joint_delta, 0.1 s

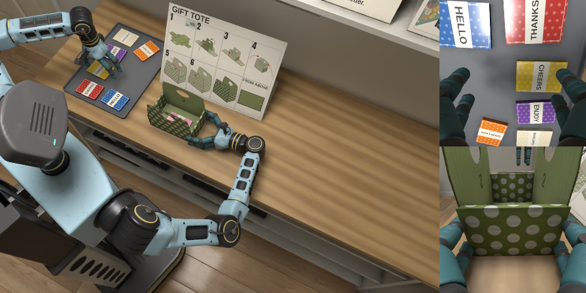R joints 36 32 -42 73 126 -82 -2, 463 -58 833, -25 95 -17, 97 25 0, 103, tips 19 -58 131, 19 61 131, -19 60 132, -19 -58 132. L joints 123 83 -122 118 -86 87 136, 399 358 881, 0 -2 -100, -22 97 -2, 101, tips 19 59 131, 19 -58 131, -19 -58 131, -19 59 132. Torso joints 603. Base. Camera 69 -489 1929, 32 27 -91, 66 -75 1

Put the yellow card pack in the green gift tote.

R500499500498500500498485t499531502i501454501m501458501r501538500 L487544507446472517407500i500501500m500500500
